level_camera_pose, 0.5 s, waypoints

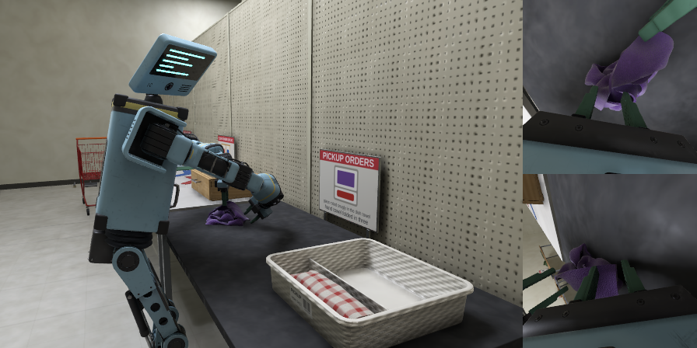R -62 482 1732, -55 67 50, 59 74 -34, 41. L -182 415 1780, 1 99 16, -9 16 -98, 42. Base. Camera 1319, 0 16 99, 100 1 0
R484621683445567550559574466041 L454604695501599516491516402042 B500500500

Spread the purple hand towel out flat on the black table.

R482622685 L455610696501599516491516402042
